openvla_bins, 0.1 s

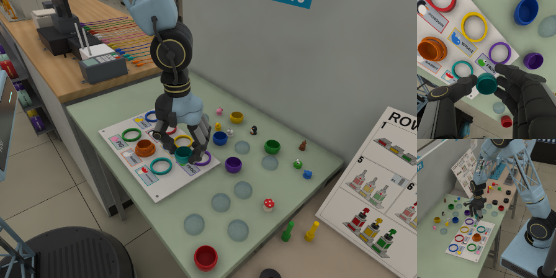R -67 26 674, 2 77 64, 99 9 -13, 40, tips 0 -31 175, 30 25 176, 0 32 178, -30 28 178. Base. Camera 548, 2 -76 -65

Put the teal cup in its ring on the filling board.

115 129 131 128 125 125 42 128 128 128 128 128 128 128 128 128 128 128 128 128 128 128
